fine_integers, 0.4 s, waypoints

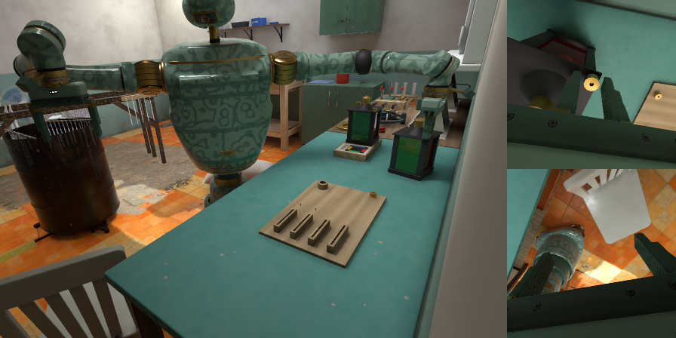R 403 -395 293, 0 0 -100, 0 -100 0, 110. L 373 646 170, 0 0 -100, 64 -77 0, 28. Base. Camera 1161 -57 477, -90 14 -41, 17 98 -6
40330,-39503,29312,-31415,4,20,11000,37274,64607,16954,29540,10630,-9,2843,0,0,0

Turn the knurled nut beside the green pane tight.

40341,-39504,29309,-31414,4,14,11000,37282,64609,16954,22483,21904,-17,2843,11,-15,-3
